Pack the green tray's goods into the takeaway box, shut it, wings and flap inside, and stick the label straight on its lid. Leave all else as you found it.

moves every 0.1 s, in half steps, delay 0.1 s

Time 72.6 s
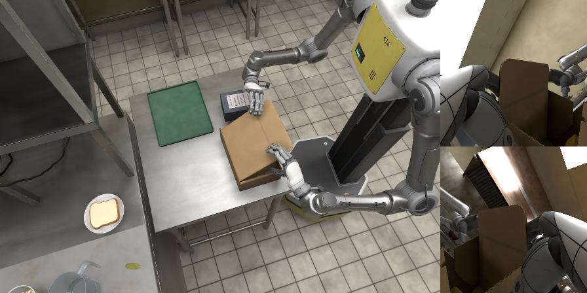C562 R523755425484543411518413455093t510495634i525604635m507605636r488606632e601758519 L539754374437543564511587452087t510501634i525398636m506399635r488403631e656749332

Rt501504501i500501501
R502498501502498501500t500503501i500502501m500501500r500501500 L501498502
R505498505508496500500t500500501i500504501m500504500r500503500 L502494493t500499500
R506500507516494498500i500503500 L501488481t500501500
R508502508526494497500t500499500 L493480469i500499500m500499500r500499500
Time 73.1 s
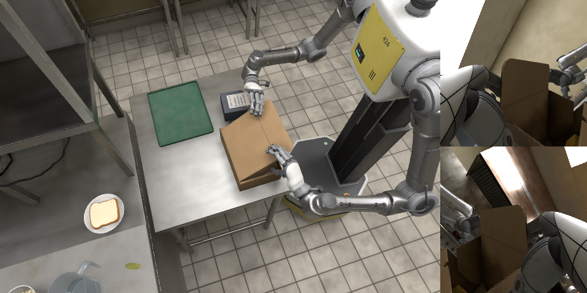C562 R523755426486547413518415451097t510495634i525609636m507607636r488608632e600757521 L539754373437544564511587452088t510501634i525397636m506398635r488403631e656749332

R511502509532490495500 L480476464496500495500t500501500i500498500m500498500r500498500
R511502511534488495500t500498499i501499500 L448488477486500473500t499504500i500495500m500494500r500491500
R511500511536488494500 L419500493478498452500r500490500
R511502509536490494500 L414504497477492446500r500492500e410418394
R511504509534490497500i502497500 L426504496480484450500e418414409
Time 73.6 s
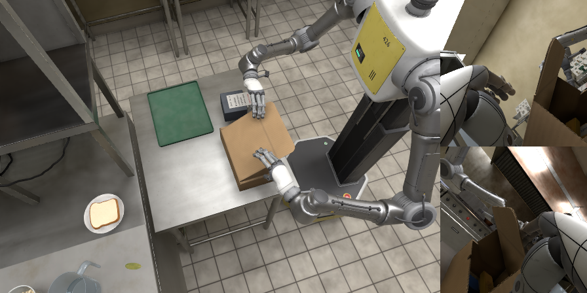C562 R526757429496571429520431430099t509494634i524610635m507609636r488608632e591751531 L526752367449563559530577444097t509506634i525392636m506392635r488393631e646741319

R514504506535490499500i501497501 L445500495484480457500e433426431
R518508505536494502500i501497501 L457496495489478461500e444444455
R517508501535496505500i501497501 L461496494494476462500e449462475
R518510499534498509500 L460496492498472463500e452482493
R518512497534500509500 L459498493501468460500e454500507
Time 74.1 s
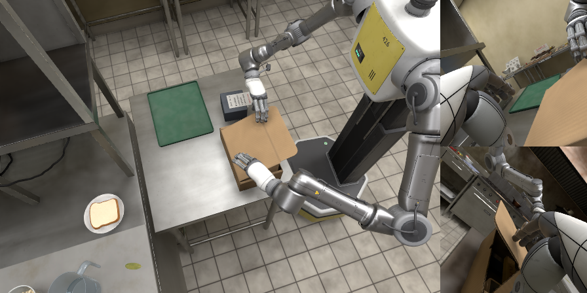C562 R529760431499589455524456413098t509494633i525608635m507609636r488608632e581745535 L513754365470584545565552446098t509506634i525392636m506392635r488391631e629725303

R518514497534500509500 L461500494505466457500e451512518
R519516495532500510500 L460500497511460449500e445516526
R523518494527498509500 L460500499515456442500e438516532
R527518492525500510500 L463502502519456443500e436510530
R531516491525498508500i501500500 L470504504522458444500
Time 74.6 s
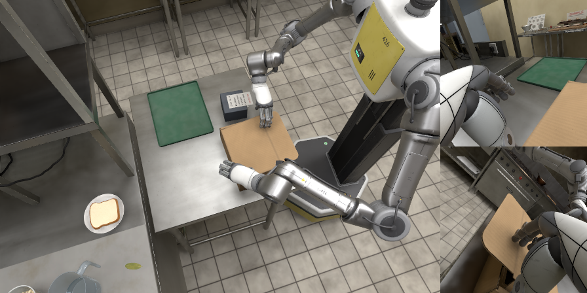C562 R533765430491598481527484405098t509494633i525607636m507609636r488608632e575744533 L503755363495588547595518476098t509506634i525392636m506392635r488391631e616726307

R539512489519496507500 L476508511524460445500
R546510487514492506500i501501500 L481508514525460447500
R551510488510490507500i500501500 L485510521527462447500
R551508490510490507500 L488512524527466447500
R549508490510490506500 L492516529529466446500
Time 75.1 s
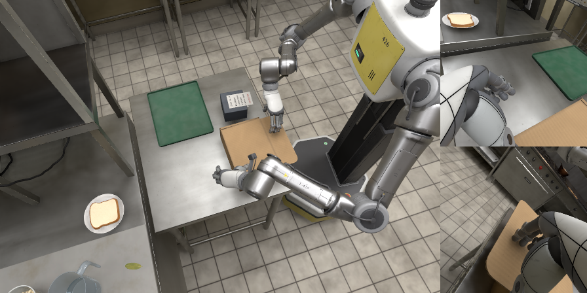C562 R544768428485599494532499405098t509494633i525608635m507609636r488608632e574745528 L498757367515572568595471509098t509506634i525392636m506392635r488391631e603727314

R547508489510490506500 L498520536531466446500
R537504492507492504500 L503522541531470448500
R526502495505494503500m500500499 L508524543527476455500
R514502498 L511522540515486473500
L514518534506494490500
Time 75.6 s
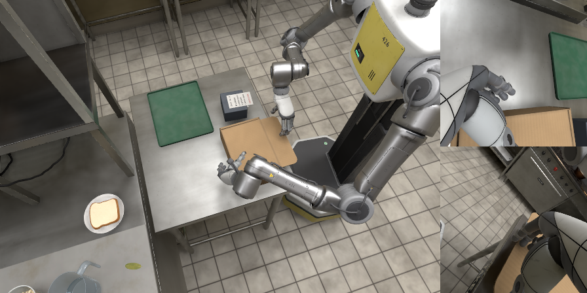C562 R552769425482598500538507408098t509494633i525608636m506608635r488608632e575747525 L498762378521542588568429518098t509506634i525392636m506392635r488391631e595730321

L515512523
L512510513
hold
hold
Rm501500501
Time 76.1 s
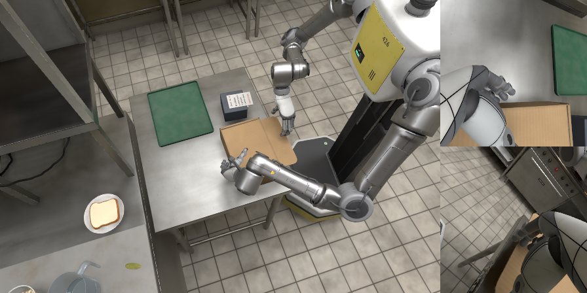C562 R553770425482598500538507408098t509494633i525608636m506608635r488608632e575747525 L501765381520541589567428518098t509506634i525392636m506392635r488391631e596733324

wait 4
L503496503
Rm499500500
hold
hold
R505510495 L502500499
R509524487 L504500499
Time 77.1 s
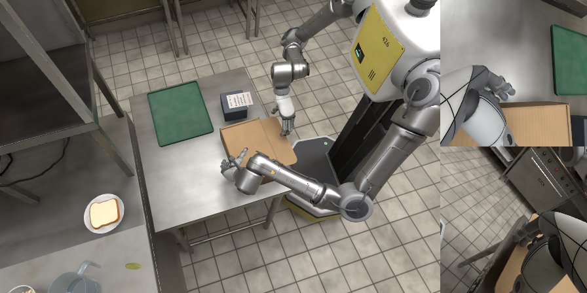C562 R553770425482598500539507408098t509494633i525608636m506608636r488608632e575747525 L501764382520541589567428518098t509506634i525392636m506392635r488391631e597733324

R513538480 L505500496499500502500
R514546475501500502500e525518477 L507500494
R515554471m501503500 L507502494
R514556469501502502500m501504500 L507502494501502502500
R513554473m501502500r500501500
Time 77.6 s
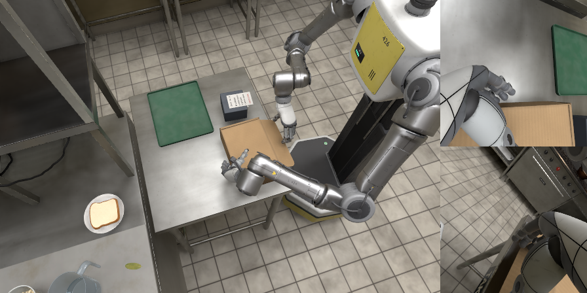C562 R555779420482598499539506408098t509494633i525608636m506608636r489608632e580751521 L502765381520542589568429518098t509506634i525392636m506392635r488391631e598733323

R510542476m500500499
R503516482m500499500r499502500
R497488488
R493466496
R489454497r497500500 Lr499503501
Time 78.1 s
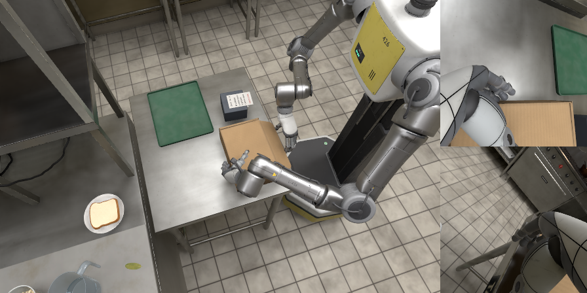C562 R557786414481598500538507408098t509494633i525608636m507609635r491610631e582753516 L502765380520542588569430518098t509506634i525392636m506392635r490389631e598733323

R487450497r496499500
R484454496 Lr498506502
R480462495r495499500 Lr497508502
R476470494r495499500 Lr497509502
R471474493r494499500e476492482 Lr497510502
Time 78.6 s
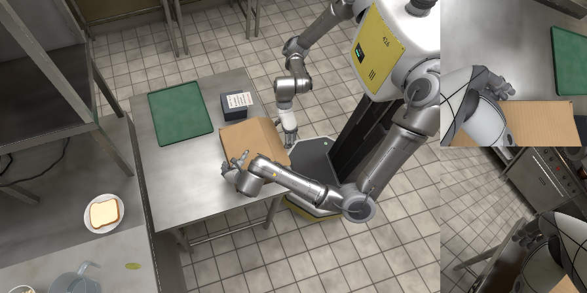C562 R554776413481598500539507408098t509494633i525608636m507608635r491609631e576750514 L501765380520542588570430518098t509506634i525392636m506392635r490386630e598733323

R469476492 Lr497511502
R469478492r495499501 Lr497511502
R469478492 Lr497511502
R473484493 L507500504500498500500r497511502
R476488494 L508500506499498502500r498511502
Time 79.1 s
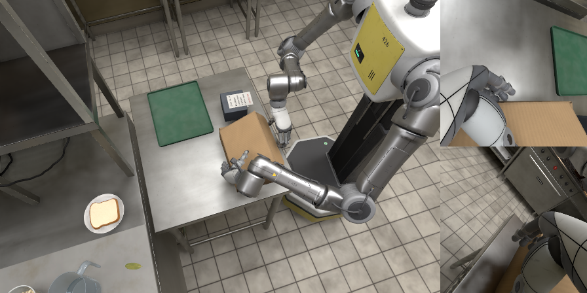C562 R547770411481598500539507408098t509494633i525608636m507608635r488608631e570748510 L501765380520542588570430518098t509506634i525392636m506392635r489389630e598733323

R478492496 L510500506499500502500r498510502
R476494496r498501500 L510500506499500504500
R476496494 L508500506499500504500r499509502
R478498496r499501500 L508500506497500505500r500508502
R482498497
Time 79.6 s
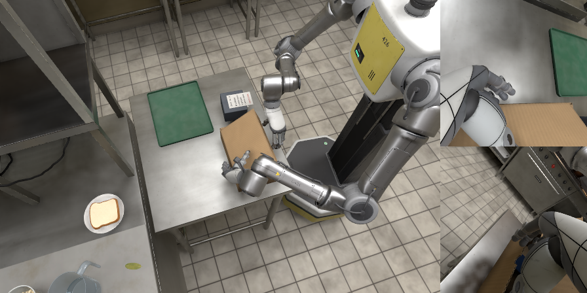C562 R541769409481598500538507408098t509494633i525608636m507608635r487608632e566746508 L502766380518545588573434519098t509506634i525392636m506392635r487393632e601734323

R487496497 L507500504501500502500r501506501
Rr499501500 L505500505501500502500
Lr501505500
Lr501503500
Rr499501499
Lr501502500
R502496501 L507500504499500504500r500501500
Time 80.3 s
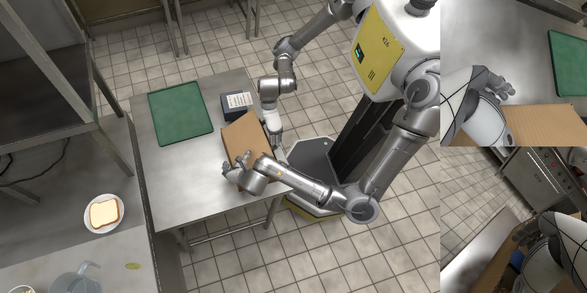C562 R538769408481598500538508408098t509494633i525608636m507608635r489609631e564745507 L503766380517546587574436519098t509506634i525392636m506392635r489395632e602735322

R505494503498504501500 L510502506496500509500r500501500
R507494502 L510504507496502514500r500499500
R507494502498504501500r498501500 L513506509494502516500
R507494502498504501500 L513506509494502516500r500498500
R507494502498504501500 L512506507494502516500r500497500
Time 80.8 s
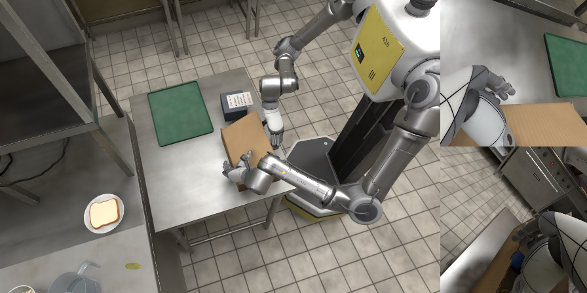C562 R540769408481598500536507407098t509494633i525608636m507608635r489610631e565745507 L504767381513550586580443520098t509506634i525392636m506392635r489394632e605736322

R507496502 L510506507495502518500
R507496504 L512508507495500518500
R509496504r497499501 L512506507497500518500
R512494505 L512508507497500518500t500501500
R521488507 L512508507495500518500
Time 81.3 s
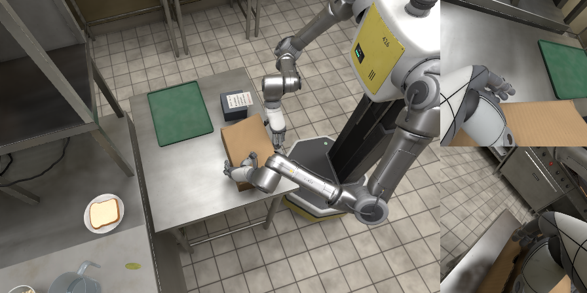C562 R542769409481598500536507407098t509494633i525608636m507608635r489610631e566746508 L506768381507554584587455521097t510505634i525392636m506392635r489391632e611739323

R528482511t500503500i500499500m500498500r498498500e516508504 L512510507493498519500
R535476515t501506500i500495500m500495500r500495500 L512508507493500521500
R539472512501504502500t501509500i500492500m500492500r502492500 L512508507495500520500t500502500
R537462500507518509500t502510500i500491500m500490500r501491500 L512508507495500520500
R533456485512534520500t502510501i500490500m500490500r500490500 L512508505495500518500
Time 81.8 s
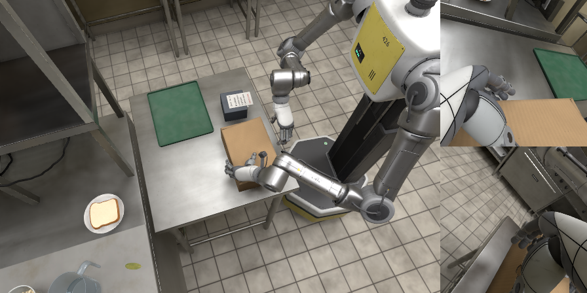C562 R549763411480598501533508406083t511502634i525601636m507601635r489603632e570748509 L508770382498559581593471523099t509507634i525392636m506392635r489391632e618743325

R528468482517548531500t502510501i500490500m500490500r500490500 L509508504495500520500
R525486487517556539500t502511500i500490500m500490500r500489500e509510435 L509510504495500520500t500500499
R523502502512556544500t501509500i500490500m500489500r500489500 L510508506495500518500
R520512519508552550500t501508500i500489500m500489500r500489500 L510506506494500516500
R519522545499550554500t501509500i500489500m500489500r500490500 L505496505497500511500
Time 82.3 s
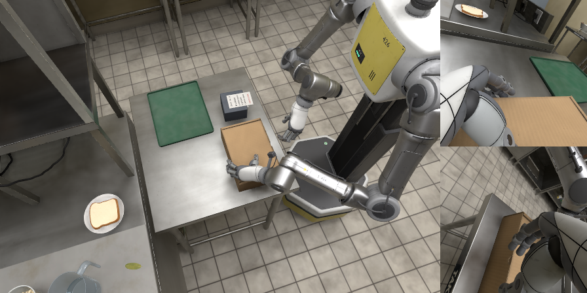C562 R555759410457587526485522404051t513517634i525584636m507584635r489585632e573751496 L509772382489561578596487524098t509506633i525392636m506392635r489391632e625746328

R516530566489546557500t502509500i500489500m500489500r500490500 L501484504
R507534585476540555500t502510500i500494500m500495500r500494500e539510597 L495462504
R498532596464534549500t500503500i500494500m500495500r500494500e535498625 L492444500497504503500
R483526604451528541500t501503500m500496500r500495500e532480651 L492448492485524506500t500500501
R472520608443522533500i499497499m500499499e528464658 L494462485474546511500
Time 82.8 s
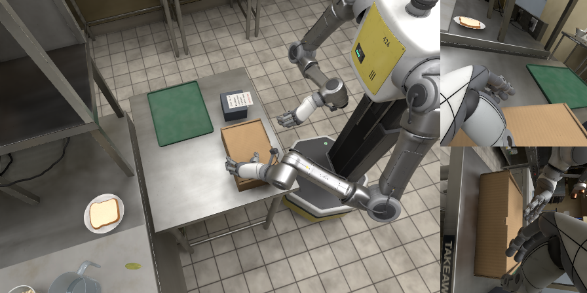C562 R556764426436569533449492415027t515529634i525572636m507573636r489573632e584754512 L508766382487562578597491523099t509507633i525392636m506392635r489391632e625746327

R463514604441518525500t501509498i499494498m500498499e519448648 L497470476466560514500
R456510595441516519500t500502500i499500500m500499500e511442630 L501474473463564515500t500499500
R451502591441514512500t500503499i500499500m500499500e506436612 L502472470463564515500
R448500589441514506500t500508498i500496499m500497499e505436598 L507474471463562515500
R448496587443514503500t500498500i501502500m500500501e505436584 L509472473463560515500
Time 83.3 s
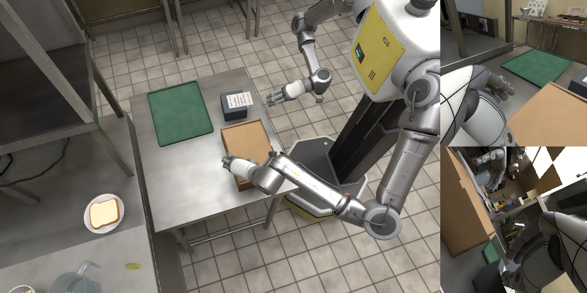C562 R544767452426567506441440446018t516534633i524567635m507569635r489570632e589742547 L509758375514583553595503470098t509506634i525392636m506392635r489391632e609723307

R447494585444514501500m500501501e505440571 L511474472462560513500
R444494590446514499500t499494502e506438567 L512476470462562513500
R448494587449514496500e506442559 L512480470462562513500
R465496562466510497500 L514480469460560513500
R487496528 L517480470462556513500
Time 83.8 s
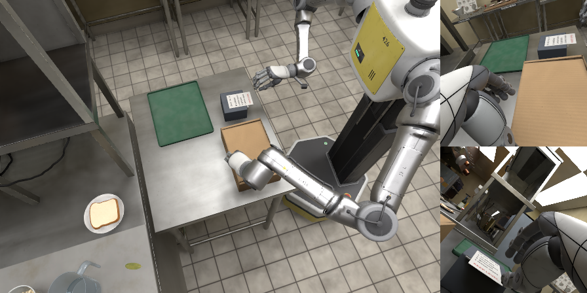C562 R531766472426566484436425483022t515531634i525569635m507570636r489570632e591726567 L511754367521596517570497429098t509506634i525392636m506392635r489391632e597707302

R500498506 L515482471470546511500
L511484474479532506500
L508490483488516503500
R502498499
hold
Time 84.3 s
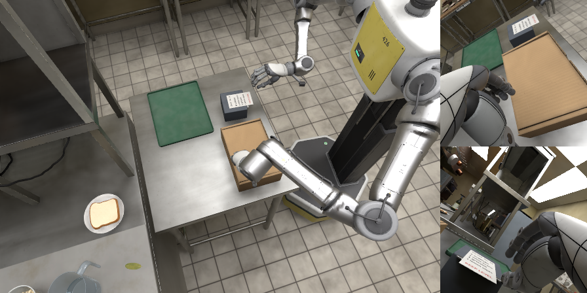C562 R529766475426565482436424489022t515531635i525570635m507570636r489570632e591723569 L513750359513598488543483411098t509506634i525392636m506392635r489391632e592699301

hold
hold
hold
R504498499
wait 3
R501508489498496499500
R500518479496494499500
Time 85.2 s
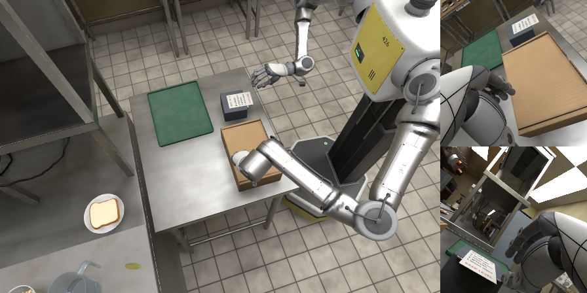C562 R530766475426565482436424489022t515531635i525570635m507570636r489570632e591724568 L513750359513598488543483411098t509506634i525392636m506392635r489391632e592699301

R498528469493492498500
R495532466493490498500
R491532469495490497500
R485528477496494499500
R480520487
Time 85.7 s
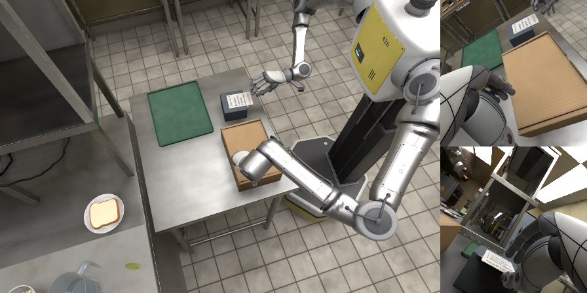C562 R528773467429565474435425488022t515531635i525570635m507570636r489570632e589728564 L513750359513598488543483411098t509506634i525392636m506392635r489391632e592699301

R475512492e478502487
R476506494
R478502496
R483500499
R489498499t500503500m500498500r500498500
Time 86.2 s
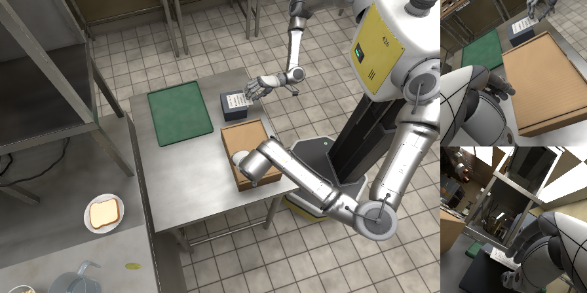C562 R522777465429565472436424488022t515531635i525570635m507570636r489570632e585729561 L513750359513598488543483411098t509506634i525392636m506392635r489391632e592699301

R498496501m500499499
R504492501t501507498i499498499m500498499r500496500
R507492502t500502500i500500501m500498500r500498500
R504492501t500503500i500497500m500496500r500497500
R504492501i500497501m500496501
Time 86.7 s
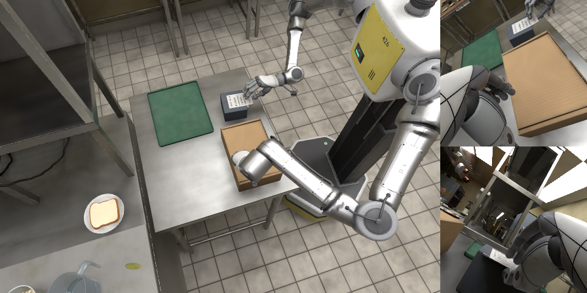C562 R521776465429565473435425488015t516537634i525569635m507567635r489566632e585729561 L513750359513598488543483411098t509506634i525392636m506392635r489391632e592699301

R504492501i500495500m500497500r500498500
Ri500499500m500499500
Rt501506498i500497499m500498499
Rt500501500i500498500m500499500r500498500
Rt500502500i500496500m500495500r500495500
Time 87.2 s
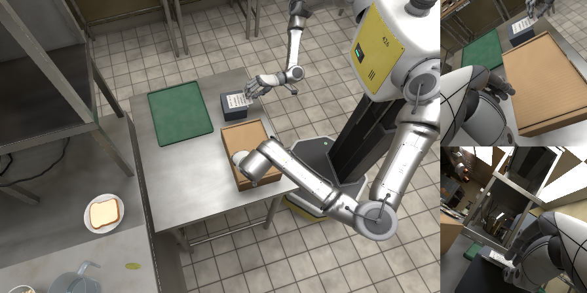C562 R521775465429565472435425488008t517539634i525565635m507563635r489564632e585728561 L513750359513598488543483411098t509506634i525392636m506392635r489391632e592699301

Rt500501501i500496500r500494500
Rt500503501i500495500m500495500r500494500
Rt501503500i500495500m500498500
Rt500499500i500495500m500500499r500499499
Rt501507498i499498499m500497499r500497499
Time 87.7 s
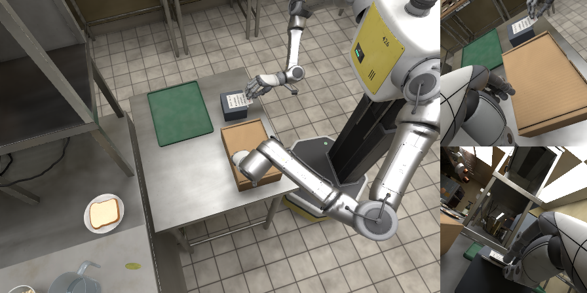C562 R521775465429565472435425488001t517541635i525558636m507559636r489558632e585728561 L513750359513598488543483411098t509506634i525392636m506392635r489391632e592699301

Rt501514495i499496497m500496498r500497499
Rt502520493i498494497m499495498
Rt502517494i499493497m499494497r500496498
Rt501516494
Rt501516494
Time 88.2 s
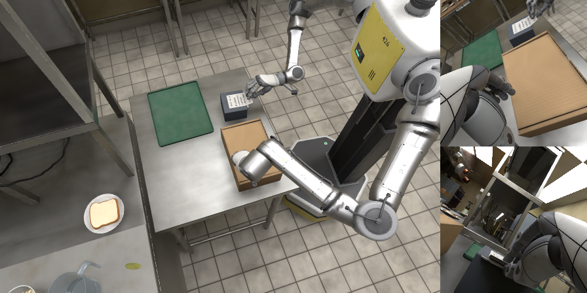C562 R521774465429565473436424488000t517543634i524557635m506558635r488557632e585728561 L513750359513598488543483411098t509506634i525392636m506392635r489391632e592699301

Rt501515494i498493497
Rt501515494m500494497
R502492499t501515494
R502484499499498498500t501515494
R500472500t500515494
R500462500500500500500t500514495
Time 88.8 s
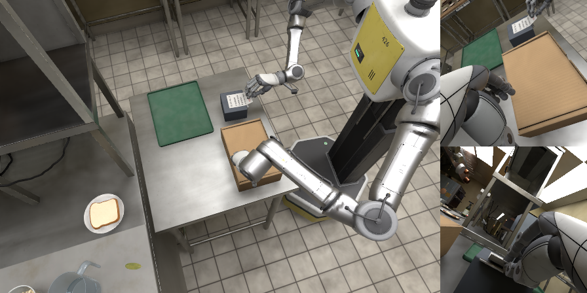C562 R521773465430565472435425488000t518545633i524557635m507557635r488555631e585728562 L513750359513598488543483411098t509506634i525392636m506392635r489391632e592699301

R498450499t500513495e486482508
R495440497t500513495
R495436495t499513495m499494497
R495436491t499513495
R496440472499498502500t499512495e478498487
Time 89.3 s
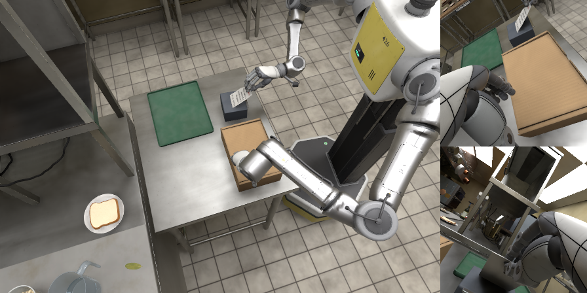C562 R519759464430565472435425488000t518545633i524557635m506557635r488553630e582723565 L513750359513598488543483411098t509506634i525392636m506392635r489391632e592699301

R501446450499498504500t499512495e471516469
R505460420498496509500t499512495e467542441
R507474398497494511500t499513496e465558418
R507482384497494511500t499513496e464562402
R509486383499494511500t498513495e469556397
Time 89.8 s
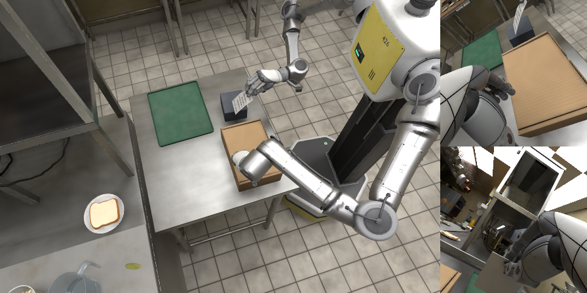C562 R519748445427561469440421487000t518545633i524557635m506557635r488553630e576730554 L513750359513598488543483411098t509506634i525392636m506392635r489391632e592699301

R510492387498494509500t498512495e473550395
R509498392498496507500t498512495e475542397
R507504392497496505500t498512495e479536394
R509506390497496505500t498512495e483530395
R509508392499496504500t498512495e488524397
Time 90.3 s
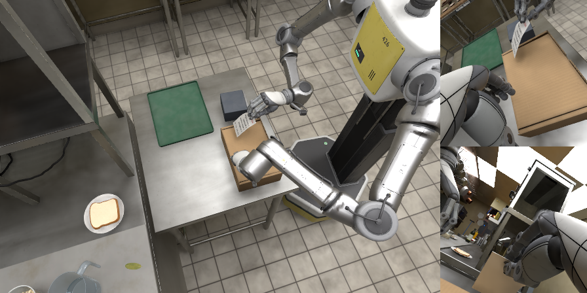C562 R521748416424555466446417486000t518545633i524557635m506557635r488553630e569743527 L513750359513598488543483411098t509506634i525392636m506392635r489391632e592698301

R507506400499496504500t497512495e490516405
R505504430t497512496
R506502461t497512496
R503500487t497512495
Rt497512495
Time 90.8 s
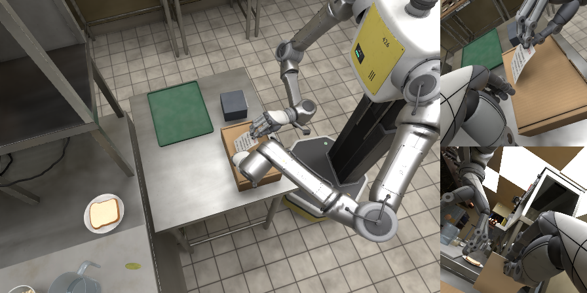C562 R522749396423553464449415485000t518545633i524557635m506557635r488553630e568747506 L513750358513598488543483411098t509506634i525392636m506392635r489391632e592698301

Rt497512495
Rt496512495
Rt496512495
Rt496512496
Rt496512496
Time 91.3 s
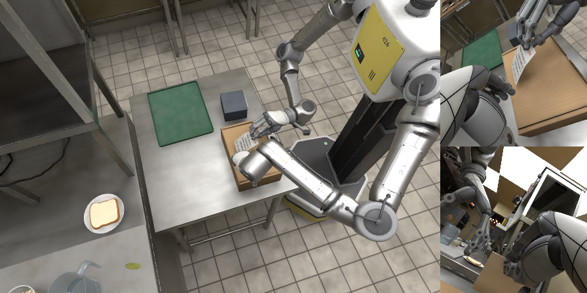C562 R522749396423553464449416485000t518545633i524557635m506556634r488553630e568747505 L513750359513598488543483411098t509506634i525392636m506392635r489391632e592698301

R502498506t496512495
Rt496512495
Rt495512495
Rt495512496
Rt495512496
R501502502t495512495 L502500506
R501506502500498500500t495512495m500494497 L502506514
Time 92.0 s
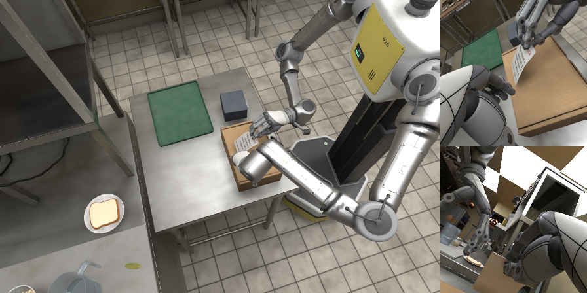C562 R521749396423553464449416485000t518545633i524557635m506557634r488553630e568747506 L513750359513598488543483411098t509506634i525392636m506392635r489391632e592698301

R498512501502496501500t494512495 L503512524
R496518501502494501500t494512496 L503518532
R494520502t494512495 L502520537
R496518501t494512495 L502520537
R502518501500498500500t494512495 L504518536500502500500
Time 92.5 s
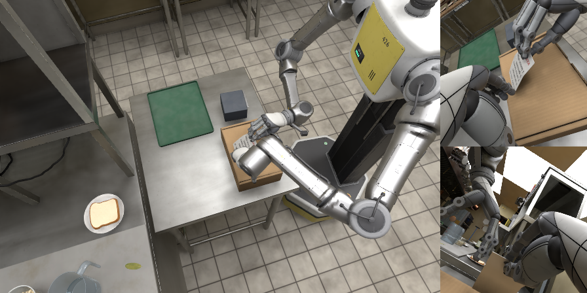C562 R520753396424553462450415483000t518545633i524557635m506556634r488553630e567747507 L513755365514598488543483411098t509506634i525392636m506392635r489391632e590702303

R511520503t494512495e499500502 L504520536
R519524507501500502500t494512495 L502520537500500500500
R521528509499500504500t494512495 L502520537
R521530509499500504500t494512496 L503520534
R519526507499500504500t494512496 L503520534
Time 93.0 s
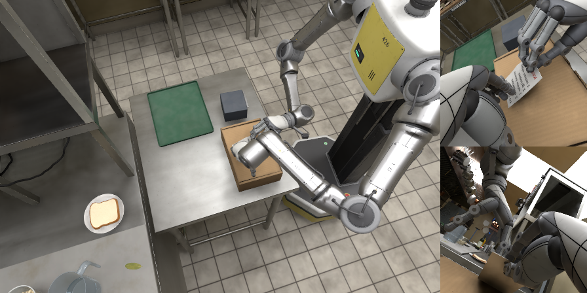C562 R523759396424552462451415482000t518544633i524557635m506556634r488553630e569748507 L514760373514598488543483411098t509506634i525392636m506392635r489391632e588707308

R516524506499500504500t494512496 L502520529500500500500
R512522505497500505500t494512495 L504522522
R507520504499500504500t494512495 L504524513
R507518502t494512495 L505524511
R505514503499500502500t494512495 L505520509
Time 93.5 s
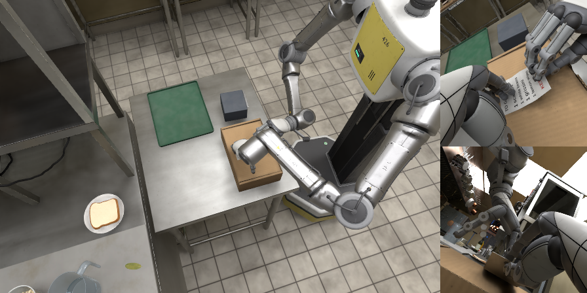C562 R526766398421548461455412483000t518544633i524557635m506556634r488553630e571749507 L514767380514598488543483411098t509506634i525392636m506392635r489391632e586711311

Rt494512495 L505516505
R502500501t494512495 L505516503m500498501
Rt494512495 Lm500496501
Rt494512496i499494498
Rt494512496 Lm501494502
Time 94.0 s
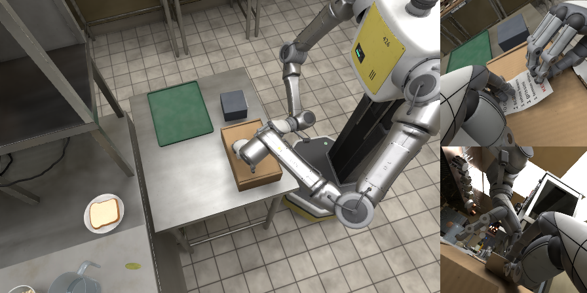C562 R527767398421547461456412484000t518544633i524557635m506556634r488553630e572750507 L514768381512599489543485411096t509506634i525392636m506395634r489391632e587713312

Rt494512495 Lm501493502
Rt497506498i500497499m500497499 L506506500491502498500m501492502
Rt500500499i500500499m500499500 L509498502485504504500m500491502
R498498501t500499500i500501500m500501500r500501500 L512490505485504506500
L516482506490502503500m501492500
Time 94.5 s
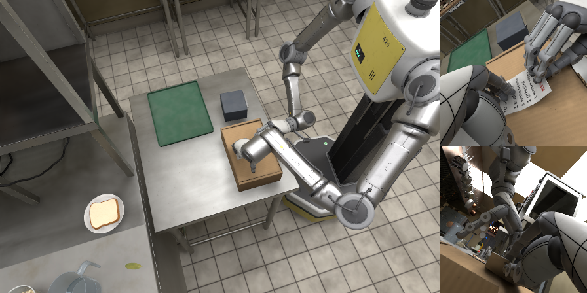C562 R527767397421547461455412484000t517543633i524557635m506556635r488553630e572750507 L514767380508598485542482411098t509506634i525392636m506393636r489391632e587713311

R499498502t500499500i500501500m500502500r500502500 L521480507
R501498502i500501500m500502500r500502500 L525484510m500503499
R499498502t499495500i500504500m500504500r500505500 L525496510m500505499
R498498501t499495500i500504500r500504500 L523506508
Rt499495500 L516514506
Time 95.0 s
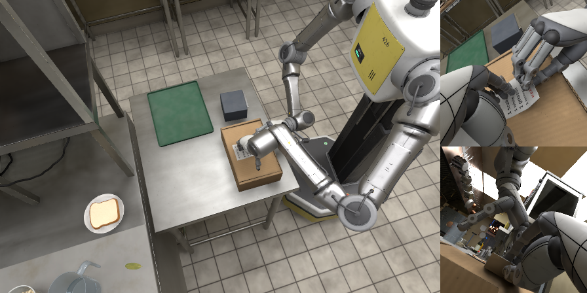C562 R526767397421547461456412484004t517540633i524560635m506560634r488558630e572750507 L520765382508598482542480411099t509506634i525392636m507390635r489391632e589712310

Rm500501500 L509520504
L505518503
L502512501
Rt500501500 L504512501m499500501
R503498503t500502500 Li500499500
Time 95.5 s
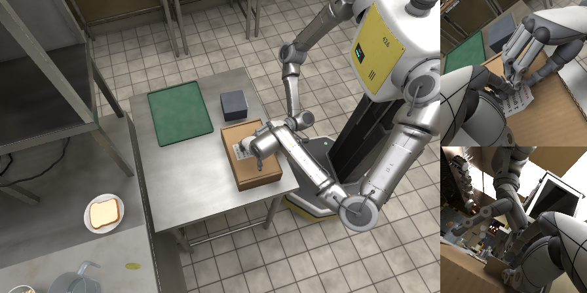C562 R526767397421547461455412484010t516535634i524562635m506561634r488559630e572749506 L521768382507598483542482411098t509506634i525392636m507392634r489391632e591714310

R503498503t501503499
R505498503t501504499
R507498504t501504499 Li501499499m500499502
Rt501504499 Lm500498502
R507496504t501505499
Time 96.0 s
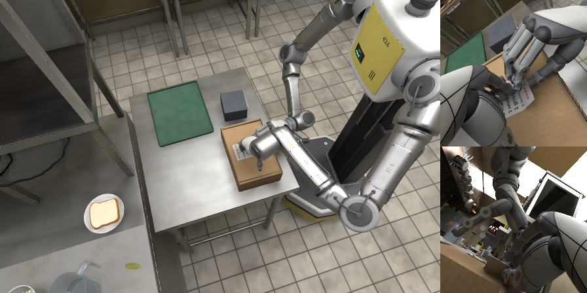C562 R526768397421547461455412484010t516536634i524562635m506561634r488559630e572750506 L521768383507598484542483411098t509506634i525392635m507393635r489391632e591714310

R509496504t501505499 L504510499
R510496506t501506499e496496501 Lm499497501
R512496505t501506498 Lm499496501
Rt501506498
R511496503t501506498
